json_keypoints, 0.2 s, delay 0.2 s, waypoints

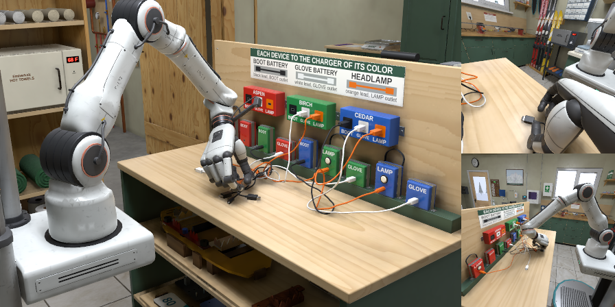R 530 14 28, 21 -39 -90, -86 -51 2, 15, tips 24 41 155, 25 93 157, 9 62 105, -14 57 94, -30 56 84. Base. Camera -312 -1111 570, 55 78 -30, 81 -58 -2
{"arm": {"points": [504.7, 61.0, 135.7, 544.9, 23.0, 27.9, 515.1, 5.4, 28.5], "thumb": [24.3, 41.1, 154.6], "index": [24.8, 92.5, 157.0], "middle": [9.0, 61.5, 105.2], "ring": [-13.7, 56.9, 93.6], "little": [-30.4, 56.0, 83.8]}, "base": [0.0, 0.0, 0.000]}

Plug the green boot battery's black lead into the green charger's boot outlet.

{"arm": {"points": [503.9, 50.3, 128.9, 546.8, 15.2, 21.0, 517.9, -4.7, 21.7], "thumb": [24.4, 40.3, 154.4], "index": [24.6, 92.9, 156.8], "middle": [9.0, 61.6, 105.4], "ring": [-13.7, 56.9, 92.7], "little": [-30.9, 56.9, 83.4]}, "base": [0.0, -0.3, 0.000]}
